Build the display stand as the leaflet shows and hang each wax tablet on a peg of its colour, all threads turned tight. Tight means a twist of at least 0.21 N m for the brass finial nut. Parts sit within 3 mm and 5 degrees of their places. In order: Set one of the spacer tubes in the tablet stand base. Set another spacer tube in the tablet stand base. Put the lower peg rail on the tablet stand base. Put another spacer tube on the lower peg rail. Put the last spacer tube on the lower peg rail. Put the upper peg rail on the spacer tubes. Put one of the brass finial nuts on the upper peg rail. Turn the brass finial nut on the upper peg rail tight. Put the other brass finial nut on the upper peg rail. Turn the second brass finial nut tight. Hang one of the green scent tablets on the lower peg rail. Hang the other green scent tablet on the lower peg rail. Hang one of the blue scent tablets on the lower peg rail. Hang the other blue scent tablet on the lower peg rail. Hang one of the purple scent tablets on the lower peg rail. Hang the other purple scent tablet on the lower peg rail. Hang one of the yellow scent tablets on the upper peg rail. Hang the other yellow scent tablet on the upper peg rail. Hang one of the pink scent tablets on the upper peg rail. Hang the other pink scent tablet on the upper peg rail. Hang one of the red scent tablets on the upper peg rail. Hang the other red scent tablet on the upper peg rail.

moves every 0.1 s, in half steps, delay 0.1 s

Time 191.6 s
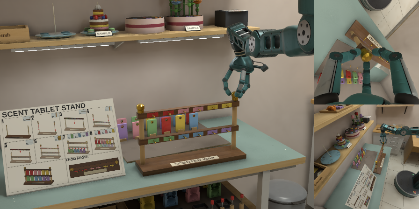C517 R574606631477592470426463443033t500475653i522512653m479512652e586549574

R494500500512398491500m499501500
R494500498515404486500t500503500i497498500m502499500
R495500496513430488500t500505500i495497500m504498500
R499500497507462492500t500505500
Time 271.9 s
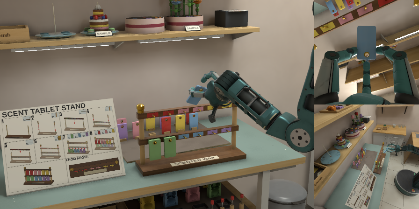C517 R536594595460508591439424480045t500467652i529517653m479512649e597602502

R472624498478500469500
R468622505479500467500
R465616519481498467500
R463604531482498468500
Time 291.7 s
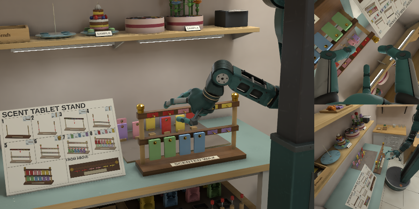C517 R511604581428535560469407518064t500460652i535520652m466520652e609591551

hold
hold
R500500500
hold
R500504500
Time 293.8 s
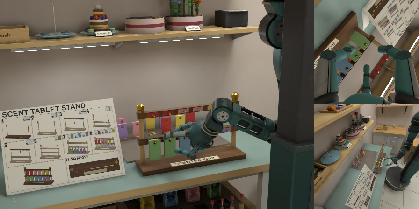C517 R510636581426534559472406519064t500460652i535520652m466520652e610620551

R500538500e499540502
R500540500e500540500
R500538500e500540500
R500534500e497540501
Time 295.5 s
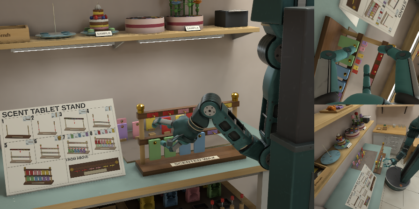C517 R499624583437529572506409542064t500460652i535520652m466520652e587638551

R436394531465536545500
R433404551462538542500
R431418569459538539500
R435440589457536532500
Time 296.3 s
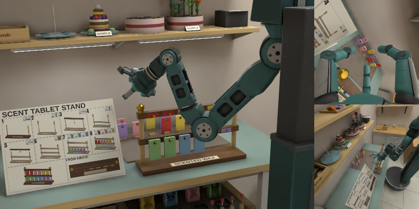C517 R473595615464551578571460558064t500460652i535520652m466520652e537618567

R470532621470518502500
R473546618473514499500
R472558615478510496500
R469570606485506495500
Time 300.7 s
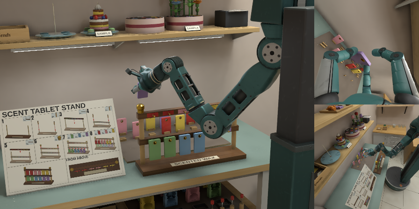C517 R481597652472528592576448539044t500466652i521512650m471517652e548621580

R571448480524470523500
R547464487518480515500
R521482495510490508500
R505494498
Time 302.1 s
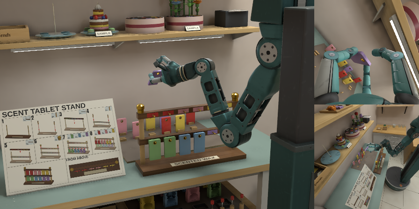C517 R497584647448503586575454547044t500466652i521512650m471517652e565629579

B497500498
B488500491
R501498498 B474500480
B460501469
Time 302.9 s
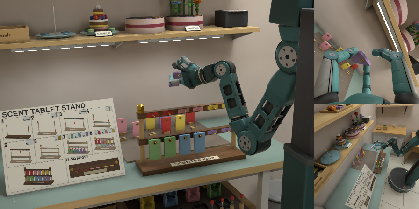C517 R521584633460503592581454537044t500466652i521512650m471517652e576629560

B449502462
B459501470
B472501479
B487501490
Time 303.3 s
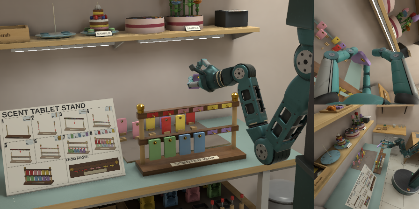C517 R538583620470503595584454528044t500466652i521512650m471517652e586629540

R497506508
hold
hold
hold
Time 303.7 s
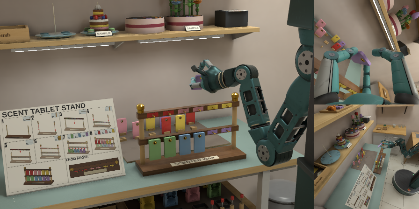C517 R539585621471504596585454527044t500466652i521512650m471517652e587629537

R501496494
hold
hold
R505506484495508492500 B500500500
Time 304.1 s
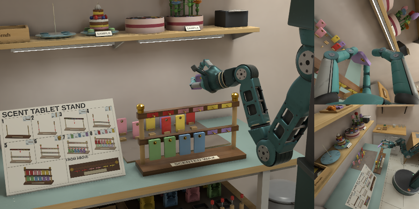C517 R539584620471503596585454527044t500466652i521512650m471517652e587629537

R511512461489516483500
R520524433482524472500
R529540420477530464500
R532566427473524468500
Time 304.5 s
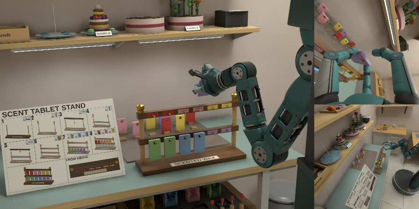C517 R541587612482514598581445522044t500466652i521512650m471517652e583629535

R531590446470510477500
R527606472473496488500
R525614494476488496500
R521618510478486504500
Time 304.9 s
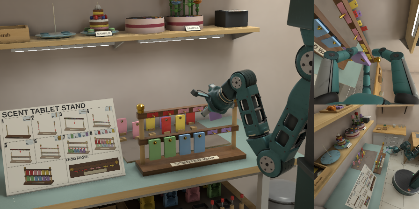C517 R549609600494536593571436530044t500466652i521512650m471517652e585632526

R518616520479484512500
R517608534483486517500
R516592546484488519500
R508560547486490517500
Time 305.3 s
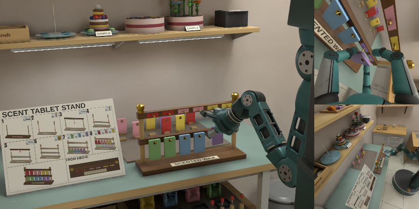C517 R552634606480548585573449546044t500466652i521512650m471517652e598637517

R503530540491494511500
R500512522495498506500
R499502506
hold
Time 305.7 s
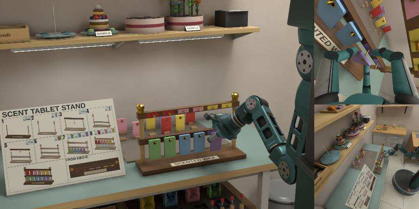C517 R553641612473551581574457551044t500466652i521512650m471517652e599636520

hold
R497502506504498500500
R493504513506498501500
R490504519504500500500
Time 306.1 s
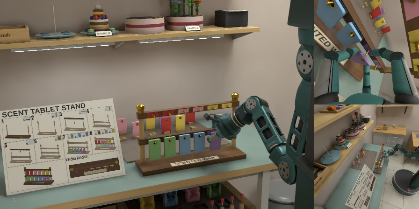C517 R552641613473550582574456551044t500466652i521512650m471517652e599636520

R492500521
R494502520
R497502516
R499502508
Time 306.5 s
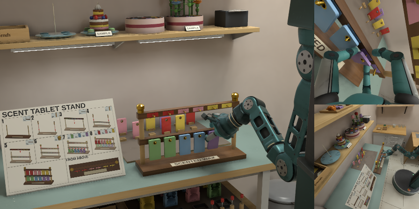C517 R551641617473549583574456551044t500466652i521512650m471517652e598635523

hold
R500500500
hold
hold
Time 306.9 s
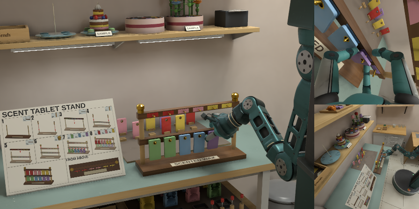C517 R551641618473549583574456551044t500466652i521512650m471517652e598635523

R500500502
R498500504t500505499m506496499
Rt500502500m502499500
Rt500499500m499500500
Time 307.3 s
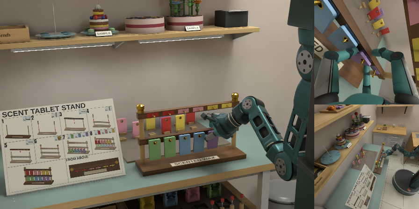C517 R551641619473549583574456551045t500466652i521512650m471517652e598635524

Rt500498500i501501500
Rt500498500i502501500m499501500
Rt500498500i503502500m499501500
hold
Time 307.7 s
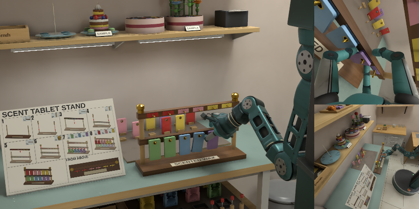C517 R551641619473549583574456551047t500464652i521512650m470518652e598635524

Rt500498500
R502498496t500499500
R506490482m501500500
R511478469t500498500i502501500m499501500
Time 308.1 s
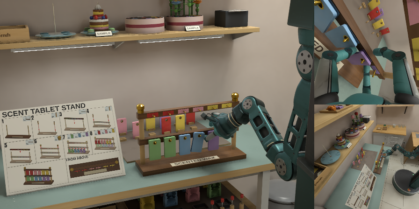C517 R551641618473549583574456551051t500463652i524514650m469518652e598635524

R518468453502500500500t500496500i509505501m497502500
R527464446504500498500t500497500i509505502
R538464453515502491500t500499500i508505502
R549464470528506482500
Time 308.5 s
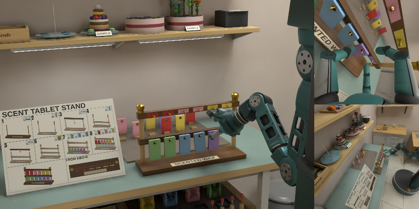C517 R556634608473547584573453549061t500459652i531518651m466519652e600637518

R561450495536508473500i503502501
R573432518541508465500
R575422535541510463500
R572420544541514465500
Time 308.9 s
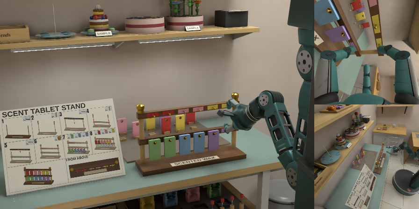C517 R570621608486526596562427529063t500460652i534520653m466520652e603637511

R568416550541518465500
R564414550539520467500
R562412550534520473500
R560412549532518477500
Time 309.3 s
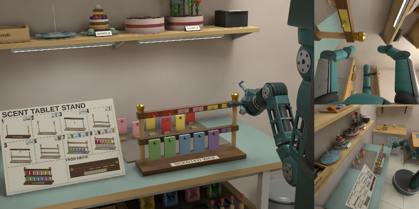C517 R585602619501498600543410497064t500460652i535520653m466520652e602637517

R558414549528518478500
R552422545524518482500
R539440534517514487500
R526462520511508491500
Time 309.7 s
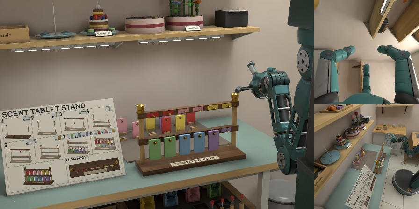C517 R598583629512477597528407475064t500460652i535520653m466520652e601634529

R511480509506504495500
hold
R500500500
hold
B500500501
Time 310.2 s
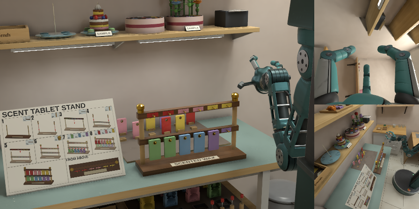C517 R600579631514473595524408470064t500460652i535520653m466520652e601632533

B497500510
B492500526
R496500498 B488500545
B485499558
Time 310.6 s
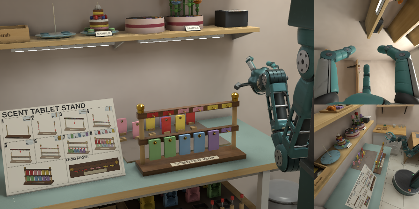C517 R593580629509473596525407472064t500460652i535520653m466520652e600632532

R497498495 B482499564
B482499562
B485499555
B488499543
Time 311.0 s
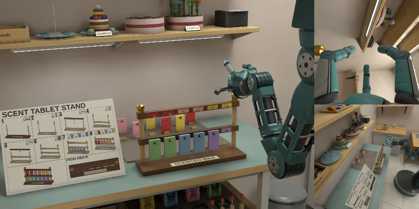C517 R567579616491473596530408477064t500460652i535520653m466520652e592633522

B492500525
B499500509
R503500503 B510500504
B524500509
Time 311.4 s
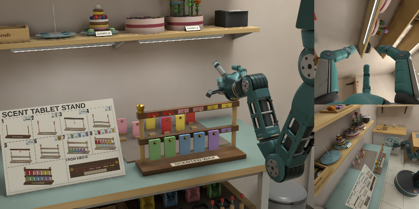C517 R559579610485473595532408479064t500460652i535520653m466520652e589633518

B536500516
B547501522
B555501527
R496502503 B560501529
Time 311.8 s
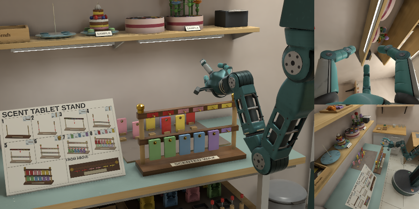C517 R545579624479473594533408481064t500460652i535520653m466520652e581632530

B562501529
B561502530
B557502528
B551501524
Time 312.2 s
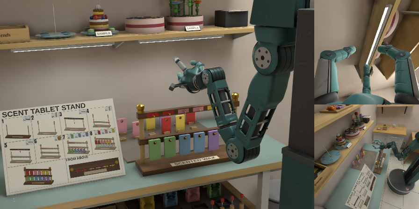C517 R520579642471473592534407484064t500460652i535520653m466520652e565632552

B541501518
B529500514
B516500508
R506496494
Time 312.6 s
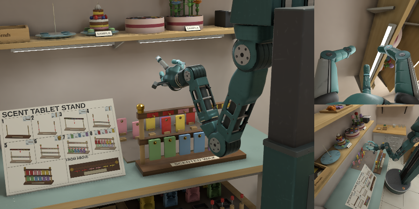C517 R504580653467473590535407486064t500460652i535520653m466520652e553632566

hold
hold
hold
hold
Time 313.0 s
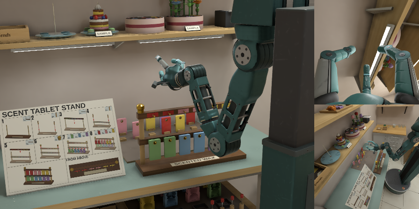C517 R505579652466473590535408486064t500460652i535520653m466520652e553633567

hold
hold
hold
R489502502498508492500
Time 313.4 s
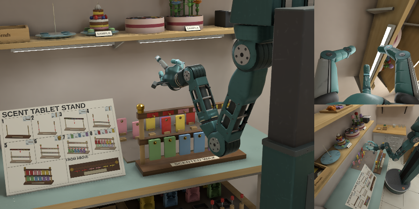C517 R505579652466473590535408486064t500460652i535520653m466520652e553633567

R474508509496518481500
R457516517491530467500
R442522521485542458500
R431524524479546449500
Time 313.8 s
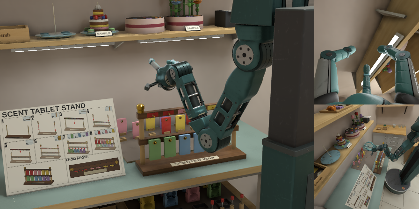C517 R498582655478483596515402486064t500460652i535520653m466520652e544629570

R431526528475544444500
R442530540470536444500
R455534552466526443500
R479548568461512447500
